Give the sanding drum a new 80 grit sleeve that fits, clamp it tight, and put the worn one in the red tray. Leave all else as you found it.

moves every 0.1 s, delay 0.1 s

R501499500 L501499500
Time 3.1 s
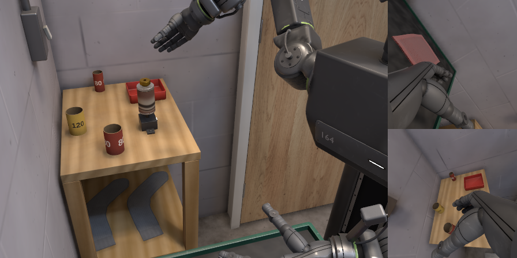C532 R479570459421551466486540590080t513490603i518589604m503590605r489590602l476588586e560534512 L521600340429498570568472568081t513510603i518411604m503411605r489410602l476412586e622647325

R501501500498500500500
R502507497491501498500e499505504
R502517491477502494500e498513510
R503527481459505489500e495522516
R505533469441508483500e491533522
R508531456425513475500e487543525
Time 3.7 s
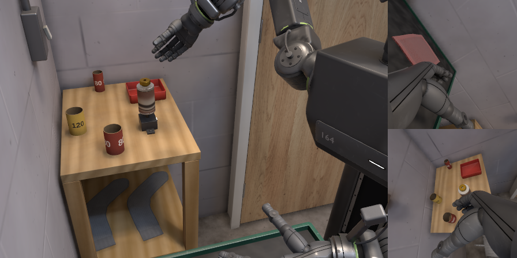C532 R479575456423546456492561579080t513490603i518589604m503590605r489590602l476588586e559538515 L521600340429498570568472568081t513510603i518411604m503411605r489410602l476412586e622647325

R509522443411518466500e481552526
R508506435402523455500e474559523
R504489433397526443500e467562517
R496475439398527432500e461562510
R485470449402527422500e455559501
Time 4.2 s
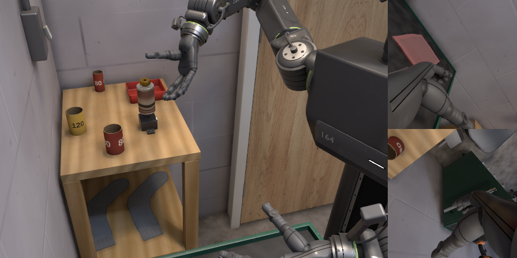C532 R482581432421513440543581461080t513490603i518589604m503590605r489590602l476588586e551559525 L521600340429498570568472568081t513510603i518411604m503411605r489410602l476412586e622647325

R474474459410525416500
R466486468421522414500 L502500500
R462502473433520417500
R465515476445518423500
R470525480457518433500e461514478
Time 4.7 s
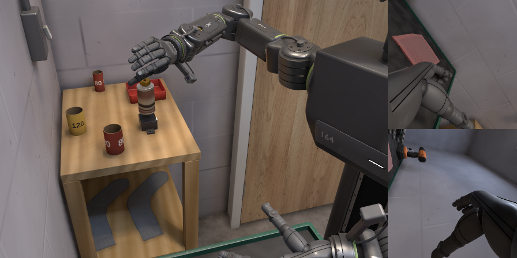C532 R471574414427537443520431431080t513490603i518589604m503590605r489590602l476588586e531579522 L520600340429498570568472568081t513510603i518411604m503411605r489410602l476412586e623647325

R477529484469516445500e469508480
R485527488479514458500e476505484
R491520492487510472500
R497511496493506485500
hold
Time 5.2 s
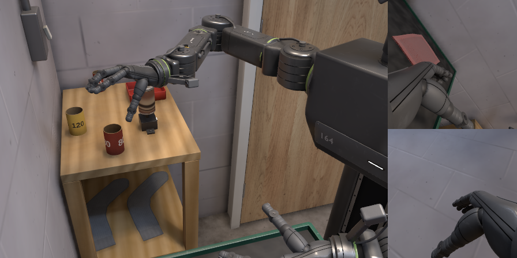C532 R461585407451557434445421473080t513490603i518589604m503590605r489590602l476588586e518583514 L521601340429498570568472568081t513510603i518411604m503411605r489410602l476412586e622648325

hold
hold
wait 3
R502498500
hold
hold
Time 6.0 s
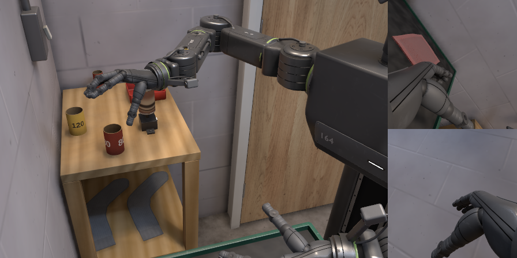C532 R461587407452558434440423476080t513490603i518589604m503590605r489590602l476588586e518583514 L521600340429498570568472568081t513510603i518411604m503411605r489410602l476412586e622648325

R502499500
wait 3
R502500500 L501498500
L501497500
Re499495500 L501494500e500495500
Re499492499 L501492500e501492501
Re499489499 L502490500e501489501
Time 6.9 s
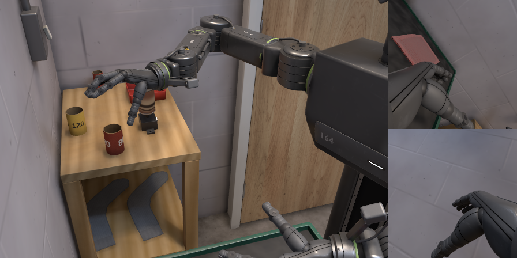C532 R461587407452558434440423476080t513490603i518589604m503590605r489590602l476588586e518583514 L521600340429498570568472568081t513510603i518411604m503411605r489410602l476412586e622647325

Re499489499 L502489500e501488500
R501500500e499488499 L502486500e500486500
Re499486499 L501484500e500484500
Re498484499 L501482500e500482500
Re498483499 L501481500e500481500
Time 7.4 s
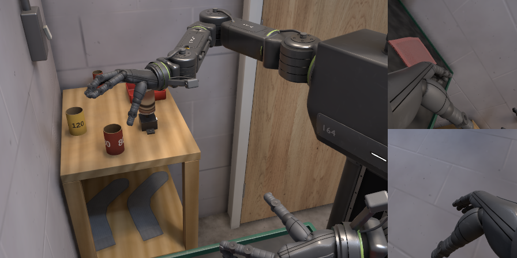C532 R461587407452558434440423476080t513490603i518589604m503590605r489590602l476588586e518578514 L521594340429498570568472568081t513510603i518411604m503411605r489410602l476412586e622642325

Re498481498 L502479500e500479500
Re497480498 L502477500e500478500
Re496479497 L501476500e500476500
Re496478497 L501475500e500475500
Re495478496 L501474500e500474500
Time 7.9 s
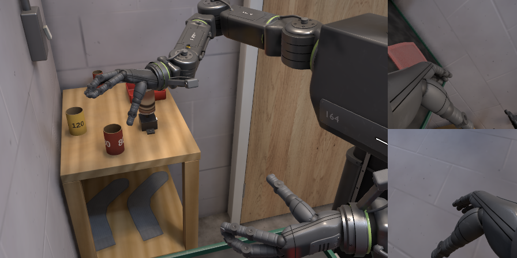C532 R461587407452558434440423476080t513490603i518589604m503590605r489590602l476588586e517570513 L521585340429498570568472568081t513510603i518411604m503411605r489410602l476412586e622633325

Re495478496 L502472499e499474500
Re494478495 L502471499e499474499
Re494478495 L502471500e498473499
Re494479494 L501471500e498473499
Re493479494 L501471500e498473499
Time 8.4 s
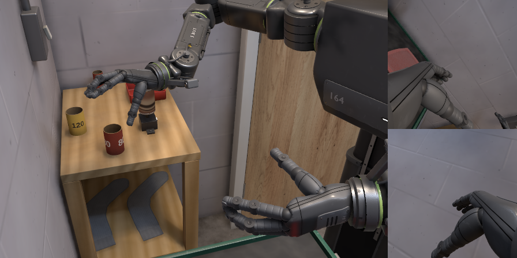C532 R461587407452558434440423476080t513490603i518589604m503590605r489590602l476588586e515560512 L521574340429498570568472568081t513510603i518411604m503411605r489410602l476412586e622621325

Re493479493 L501470500e498473499
Re493479493 L502471500e499473500
Re492480492 L502472500e499473500
Re492481492 L502473500e500474500
Re492481492 L502474500e500474500
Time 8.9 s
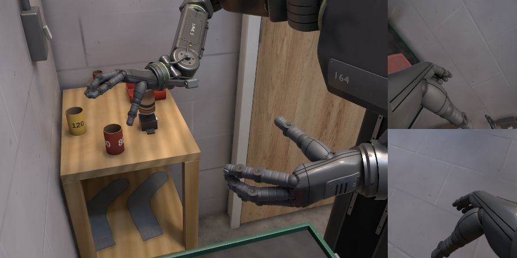C532 R461587407452558434440423476080t513490603i518589604m503590605r489590602l476588586e512551509 L521561340429498570568472568081t513510603i518411604m503411605r489410602l476412586e621610324

Re493482492 L501474500e500474500
Re492482491 L501474500e501474500
Re492482491 L501475500e501474501
Re492482490 L502476500e502474501
Re493483490 L502477500e503475502
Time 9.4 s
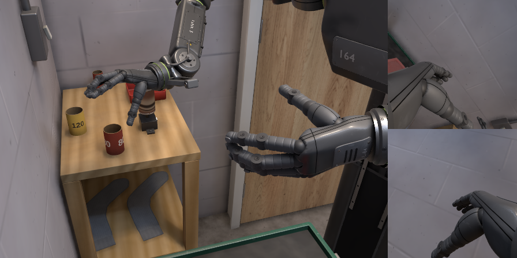C532 R461587407452558434440423476080t513490603i518589604m503590605r489590602l476588586e509543505 L520550340429498570568472568081t513510603i518411604m503411605r489410602l476412586e621598324

Re493484490 L502478500e503476502
Re494486491 L502480500e502479501
Re495489492 L502482500e500482500
Re496491494 L502484500e500484500
Re497492495 L501486500e499486500
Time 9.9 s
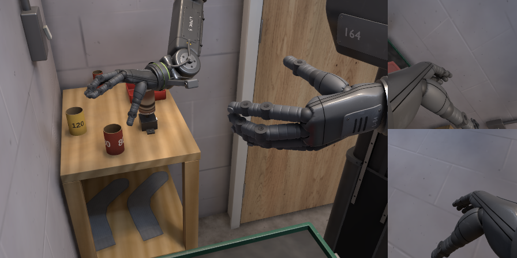C532 R461587407452558434440423476080t513490603i518589604m503590605r489590602l476588586e506536501 L521541340429498570568472568081t513510603i518411604m503411605r489410602l476412586e622588325

R501498500 L501488500e499488500
R502498500 L502490500e499491499
L502492500e499493499
L502494500e499495499
Le499497500
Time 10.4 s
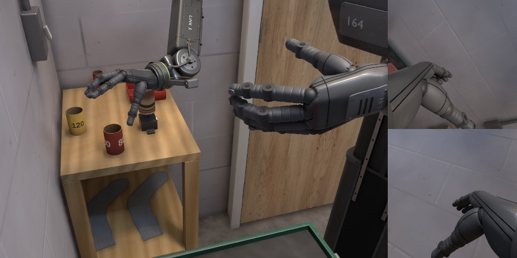C532 R461587407452558434440423476080t513490603i518589604m503590605r489590602l476588586e505534500 L521536340429498570568472568081t513510603i518411604m503411605r489410602l476412586e622584325

hold
hold
hold
B499498500
B495490498
B488477495
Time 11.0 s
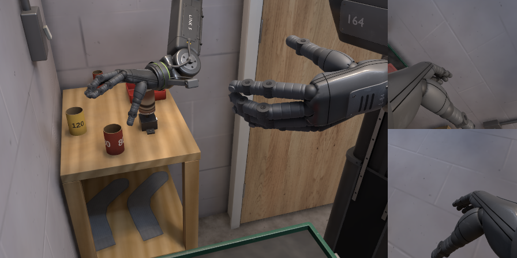C532 R461587407452558434440423476080t513490603i518589604m503590605r489590602l476588586e505533500 L520536340429498570568472568081t513510603i518411604m503411605r489410602l476412586e622583325

R500499504500500500500 B480464492
B475455490
L500496510 B472450488
B471448488
B473451489
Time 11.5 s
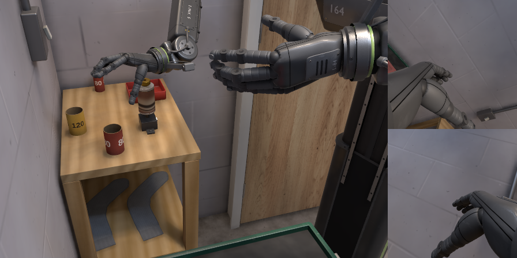C532 R458587434450558435440424478080t513490603i518589604m503590605r489590602l476588586e506533525 L516535365431498572570472566081t513510603i518411604m503411605r489410602l476412586e617583347

B478458491
B483469493
B490482496
hold
hold
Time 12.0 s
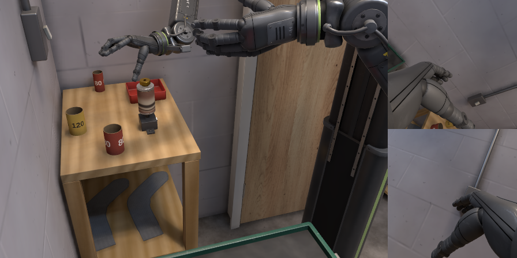C532 R456587462449558437439424480080t513490603i518589604m503590605r489590602l476588586e506533550 L511535391433499574572472564081t513510603i518411604m503411605r489410602l476412586e613583369

hold
hold
hold
hold
hold
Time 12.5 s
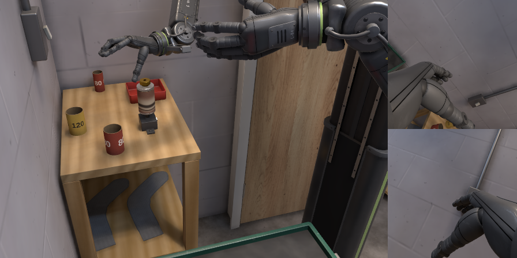C532 R456587460448558437439424479080t513490603i518589604m503590605r489590602l476588586e506533550 L512536389433498575572472564081t513510603i518411604m503411605r489410602l476412586e612583369

R502499499
hold
hold
hold
hold
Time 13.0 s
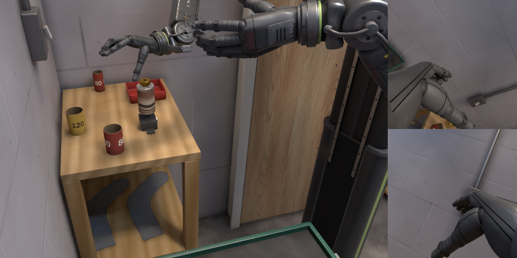C532 R456587460449558437439424479080t513490603i518589604m503590605r489590602l476588586e506533550 L512536390433498574572472564081t513510603i518411604m503411605r489410602l476412586e612583369

hold
hold
Ri501500500r500487501l500496502
Ri502500500m501500500r500463494l502476506
Rm502500500r502448471l505451493
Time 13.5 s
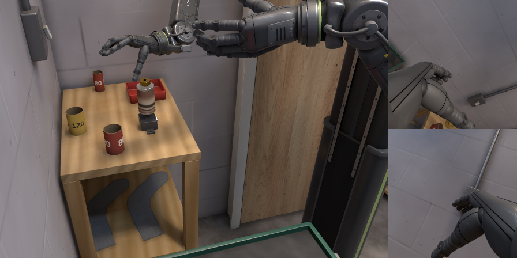C532 R456587461449558437439424479080t513490603i518589604m503590605r490587603l476587586e506533550 L512535390433498575572472564081t513510603i518411604m503411605r489410602l476412586e612583369

Rr502460456l506451469
Rr502484464l504473462
Rr501497484l501495473
Rl500500491
Rt500501500i500496501m500498500r500499496l500500495
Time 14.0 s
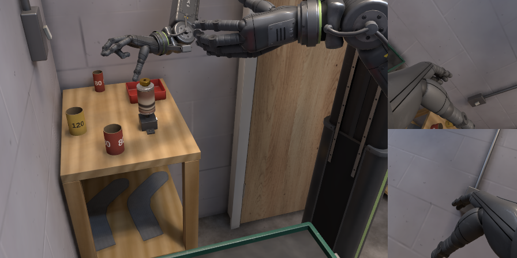C532 R456587461449558437439424479080t513489603i520589604m505590605r492534559l482533555e506533550 L512535390433498575572472564081t513510603i518411604m503411605r489410602l476412586e612583369

R503500507502506493500t500507501i500490501m500493500r500500496l500500497
R506502516504514485500t500512501i500486501m500488500
R508504523507520478500t500515501i500488500m500488500
R509505526508522475500t500513500i500490500m500488500
R510506526508523474500t500505500i500496500m500494500
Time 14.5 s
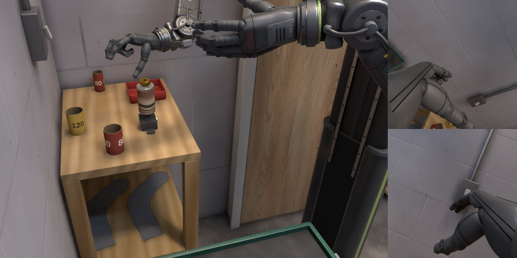C532 R458588466451570448424437487059t513503605i520573605m505577605r492534555l482533550e509530554 L512535390433498575572472564081t513510603i518411604m503411605r489410602l476412586e612583369

R509507526508523474500t500505500i500497500m500495500
R509507527508523474500t500505500m500499500
R509507527509523474500t501517498i500493499m500493499r500500499l500500499
R509506527509523474500t500501500i500499500m500499500r499500500l501500500
R508507528508523474500m500499500r500500501
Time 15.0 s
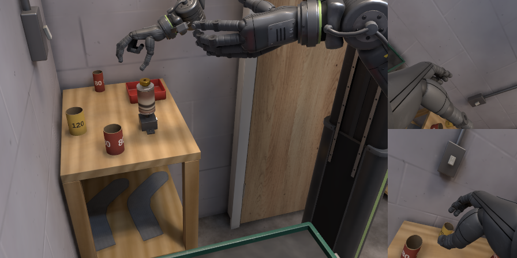C532 R461591478466589470406467509043t513514604i520568605m505570605r492534555l482533550e510527556 L512535390433498575572472564081t513510603i518411604m503411605r489410602l476412586e612583369

R507507528508523473500r500500501l500500501
R507507528508523474500
R506506525508522476500
R505505522507520478500e491495492
R504505519506517481500e489489491
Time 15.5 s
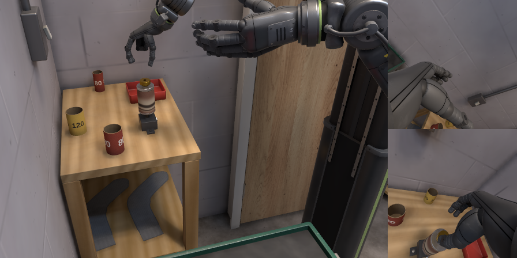C532 R465595490496599487408501539045t513511605i520568605m505569605r492533556l482533550e509525555 L512535390433498574572472564081t513510603i518411604m503411605r489410602l476412586e612583369

R503503513504511488500e491488492
R502500507503506494500
R502499503
hold
hold
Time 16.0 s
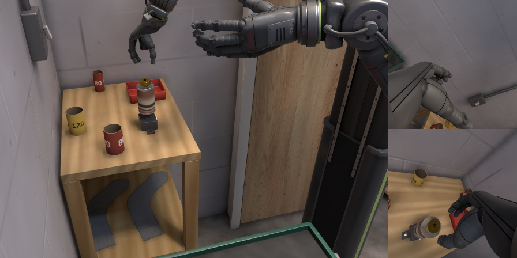C532 R466597495512599493417514554045t513510605i520568605m505569605r492533556l482533550e506522553 L512535390433498574572472564081t513510603i518411604m503411605r489410602l476412586e612583369

hold
R500510498t500504500i500499500m500499500r500500499
R499521497t500511499i500495500m500495500r500500498l500500499
R499529496t500504500i500498500m500498500r500500499
R498530497t500498500l501500500
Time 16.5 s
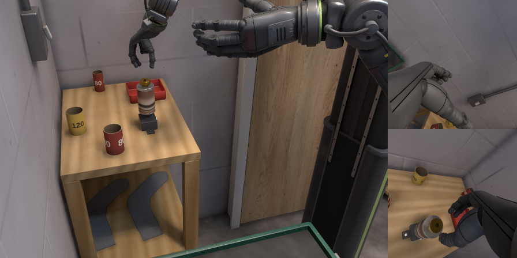C532 R466601495512599493417514554037t513517604i520566606m505566605r492533555l482533550e505523551 L512535390433498574572472564081t513510603i518411604m503411605r489410602l476412586e612583369

R500525498r500500501
R501519499t500496500
R502513500
R501509500
R501505500
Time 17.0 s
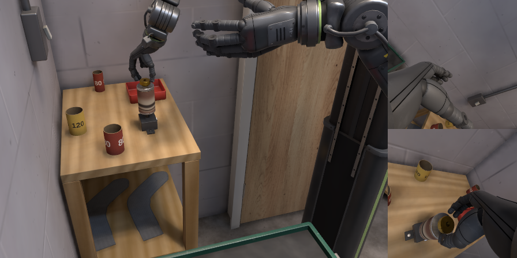C532 R465611494512599493417514554041t513512604i520566606m505567605r492533555l483533550e502526547 L512535390433498575572472564081t513510603i518411604m503411605r489410602l476412586e612583369

hold
hold
hold
R502500500499500500500t500503500i500497500m500497500
R502501500499499500500t500509500i500492500m500492500
Rt500512500i500488500m500488500
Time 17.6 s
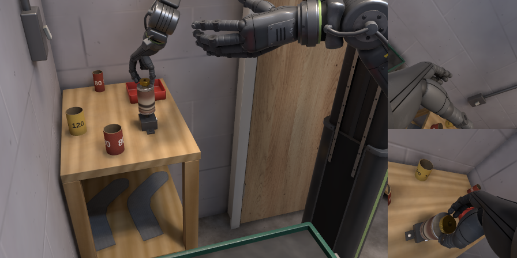C532 R465612494512599492417514553035t513515604i520563606m505563605r492533556l483533550e502526547 L512535390433498575572472564081t513510603i518411604m503411605r489410602l476412586e612583369

Rt500509500i500492500m500492500
R501500500500498501500t501509498i500495499m500497499r500500499l500500499
R502500499500497500500t502524492i499489496m500491496r500500498l500500498
R502500499500495500500t504536483i498483493m499485492r500500497
R501499499500492500500t504535484i497482494l500500498
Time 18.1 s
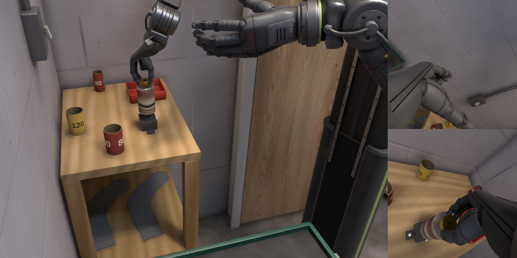C532 R466612494512599492415514551024t513521604i520558605m505558605r492533554l482533549e502526547 L512535390433498575572472564081t513510603i518411604m503411605r489410602l476412586e612583369

R501499500500487500500t504536483i497480493m500482492r500500498l500500498
R501499500500481500500m500483493r500500498
R501499500500475500500r500500498l501500498
R501499499500470501500
R501499499500467501500i497480493r500500498l500501498
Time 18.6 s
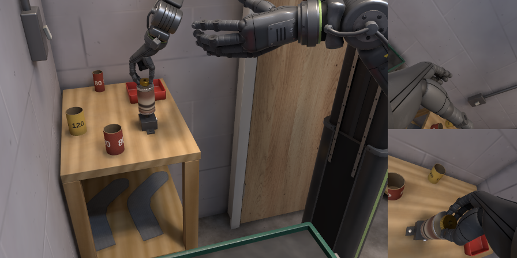C532 R466612494513599496405514528023t513522604i520558605m503557604r492533551l483533546e504526550 L512535390433498575572472564081t513510603i518411604m503411605r489410602l476412586e612583369

R501499499500465500500
R501499499500461500500
R501499499500456500500t503535483r500501498l500501498
R501499499500449500500
R502499499500443500500
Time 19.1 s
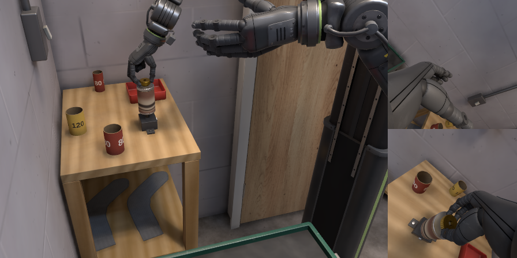C532 R466612494513599504405514471023t513522604i520558605m503557604r492534548l482535544e510525556 L512535390433498575572472564081t513510603i518411604m503411605r489410602l476412586e612583369

R502499499500442500500
R502499499499443501500r499501500
R501499499499445501500
R502499499499444501500e487499489
R502499498500442501500
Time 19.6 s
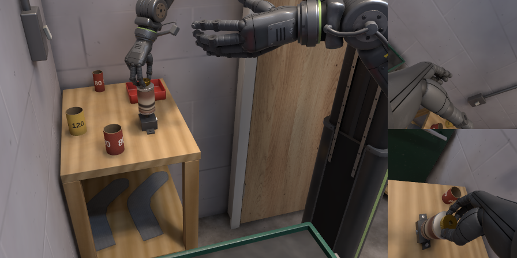C532 R466612494506599513458514410023t513522604i520558605m503557604r491535548l482535543e511524557 L512535390433498574572472564081t513510603i518411604m503411605r489410602l476412586e612583369

R502499498500438500500t502535483i497479493r500501499
R502499498500435500500
R503499499499433500500
R503499499500432500500e476505468
R503499499500432500500
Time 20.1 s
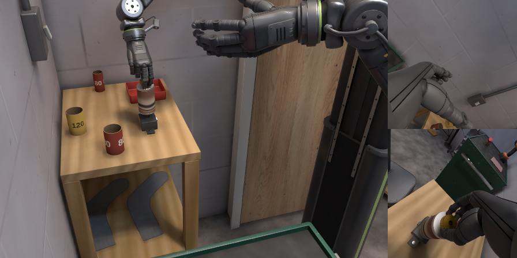C532 R466612494493599512546514412023t513522604i521557605m503557604r491536547l482535543e504525549 L512535390433498574572472564081t513510603i518411604m503411605r489410602l476412586e612583369

R503499499501434500500
R503499499501442500500e481502469
R502499500501453500500
R502499499501470500500
R502499499
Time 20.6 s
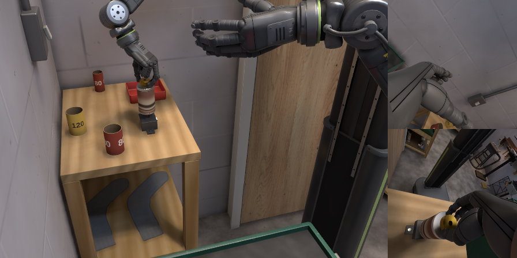C532 R466612494486599501596514477023t513522604i521557605m503557604r491536547l482535543e496526537 L511535390433498574572472564081t513510603i518411604m503411605r489410602l476412586e612583369

hold
hold
hold
Rt502534485m501484494
Rt500518495i498490498m501492498
R503499499501501500500t500499500i500500501m499500500
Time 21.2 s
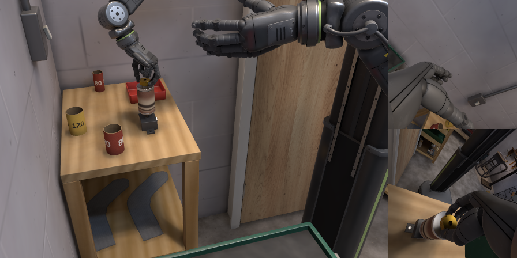C532 R466612494486599501598514484023t513521604i521557605m503557605r491536547l482535543e495526535 L512535390433498575572472564081t513510603i518411604m503411605r489410602l476412586e612583369

R503499499501503500500i500501500m499501500
R502499499501506500500t500499499i500501499m499501499
R502499499501515500500t500499499i500502499m500502499
R502499500501526500500t499498500i500503500m500504500
R502499500500544500500t499492500i499509500m501509501r500498502l500499501
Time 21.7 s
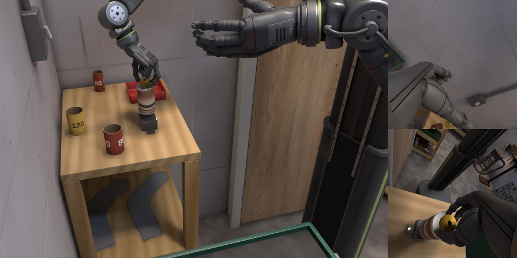C532 R466612494487599502596514477028t513518604i522560605m503558604r491536547l482535543e495526536 L511535390433498574572472564081t513510603i518411604m503411605r489410602l476412586e612583369

R501498500500559500500i499506500m502507501r500499505l500498505e516496527
R500498500500569500500t500496500m502503500r500499504l500499503
R500498500500572500500t501500500i499500500l500500502
R500498500499573500500t500501500m501500500r500500502l500500501
R500498499499572500500
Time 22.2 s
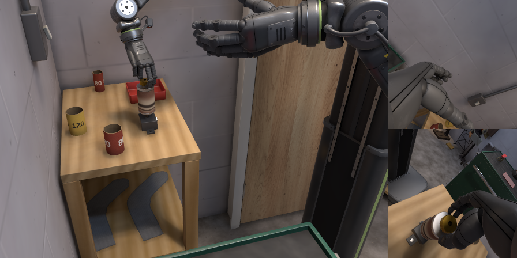C532 R466612494493599513548515413042t512511604i520566605m505566605r492534551l481533546e502525547 L512535390433498575572472564081t513510603i518411604m503411605r489410602l476412586e612583369

R501498499499567500500l501500501
R501498498498560501500r500500502l501500501
R501498498498555501500l500500501
R502499499499553501500r500500502l500500501
R501498500499554500500l500500501
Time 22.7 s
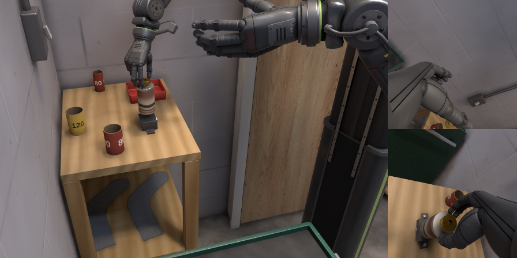C532 R466612494506599513456515412041t512512604i520566605m506566605r492534554l482533548e511524557 L512535390433498575572472564081t513510603i518411604m503411605r489410602l476412586e612583369

R500498500499558501500r500500501l500500501
R499498500499564501500
R499498500500570501500l501500501
R499498500500573501500
R500499501500568501500
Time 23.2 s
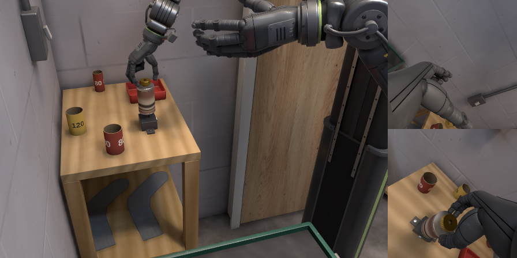C532 R466612494515599503404515478041t512512604i520566605m506566605r492534555l482533549e510525556 L512535390433498575572472564081t513510603i518411604m503411605r489410602l476412586e612583369

R501499501501558501500e478507474
R502499501501541501500
R502499500501523500500
hold
hold
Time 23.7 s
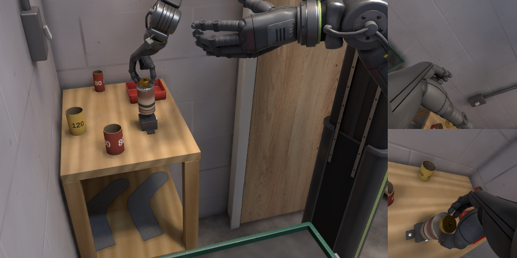C532 R465612494511599492416514552041t512512604i520566605m506566605r492534555l482533550e503527548 L511535390433498574572472564081t513510603i518411604m503411605r489410602l476412586e612583369

hold
hold
R501499500501499500500t500503500i500497500m500497500
R501499500501497501500t500505500i500495500m500495500
R501499500501495501500i500495500
R501499500500491500500t500504500i500495500m500495500
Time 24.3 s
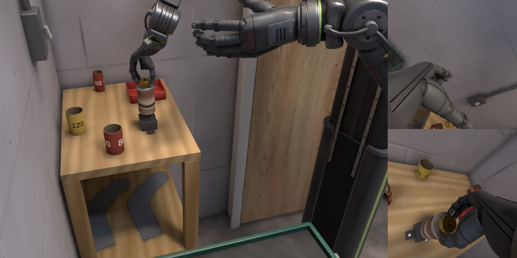C532 R465612494512599493416514552035t512515604i520563605m506562605r492534555l482533550e503527548 L512535390433498575572472564081t513510603i518411604m503411605r489410602l476412586e612583369

R501499500500481500500t500504500i500495500m500495500
R501499500500470500500i500496500
R501499499500456500500t500499500i500499500m499500500
R502499499500446500500t500507499i500497499m500498499
R502499499500440500500t501514497i499493498m500495498r500500497l500500498
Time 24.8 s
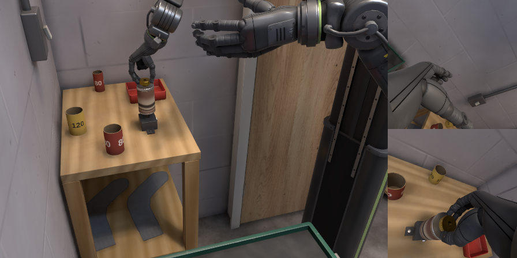C532 R465612494514599497404514523029t513517604i520559606m505559605r492534555l482533550e506526552 L512535390433498575572472564081t513510603i518411604m503411605r489410602l476412586e612583369

R502499499500438500500t501517496i499491498m500492497
R502499499499439500500
R502498499499441500500t500515496i499489497m500490497r500500498l501500498
R502498499499443501500r500500498
R502498499499445501500r500500498l500500498e492497495
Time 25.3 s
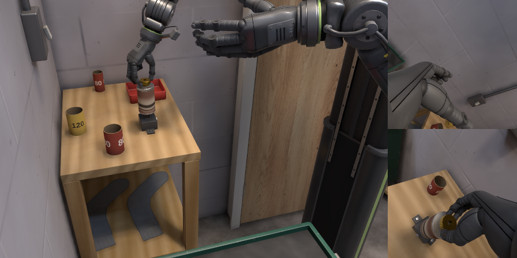C532 R466612494512599510422515439025t513521604i521558605m505558605r492534552l482533547e512524558 L511535390433498575572472564081t513510603i518411604m503411605r489410602l476412586e612583369

R502499499499444500500t501515496r500500498l500500498
R502498499500441500500
R503498499500439500500r500500498l500501498
R503498499499437499500
R503499500499437499500
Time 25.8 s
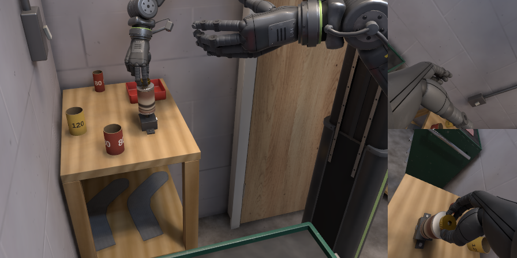C532 R465612494499599515495515401025t514520604i521558605m505558605r492534549l482534544e508524554 L512535390433498574572472564081t513510603i518411604m503411605r489410602l476412586e612583369

R503498500500437499500r500501499l500501499
R503498500500437499500e476506468
R503498500501437499500
R503498501501441499500
R502498501501448499500t500516496i498490498m500491497r500501499
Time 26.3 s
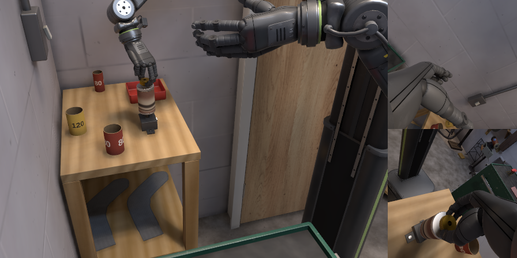C532 R466612494488599508577515438025t513520604i521558605m505558605r492535548l482535543e499527543 L512536390433498574572472564081t513510603i518411604m503411605r489410602l476412586e612583369

R502498501501462499500e489500480
R502498500500478500500
hold
hold
R501499500
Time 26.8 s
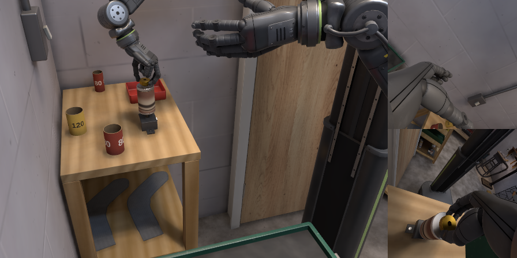C532 R466612494486599502598514485025t513520604i521557605m505557605r492536547l482535543e495527536 L512535390433498575572472564081t513510603i518411604m503411605r489410602l476412586e612583369

hold
Rt501513497i499493498m500494498
R501499500501502500500t500504499i499498499m500498499
R501499500501505500500t500499500i500501500m500501500
R501499500500515500500t500499500i500501500m500501500
R501499499500527500500t500498500i500501500m500501500
